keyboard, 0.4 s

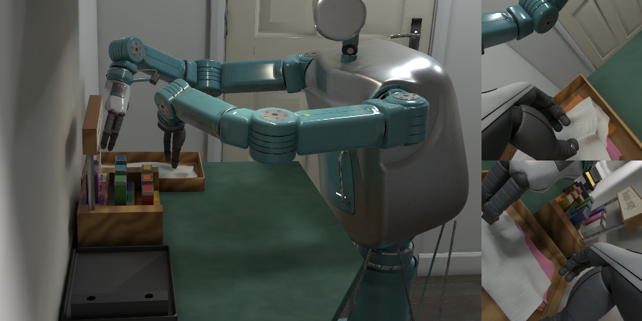R -297 524 1670, -25 97 5, 6 6 -100, 70, tips 15 4 124, 21 89 125, 4 89 125. L -141 562 1635, -3 99 10, 20 10 -97, 22, tips 16 -29 123, 21 -65 125, 4 -67 125. Base. Camera 1416, 1 32 95, 100 -4 0

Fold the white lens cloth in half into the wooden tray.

R> x1 L> d12 f8 s3 k4 e5 l1 z4 index 0 0 1 middle 0 1 1
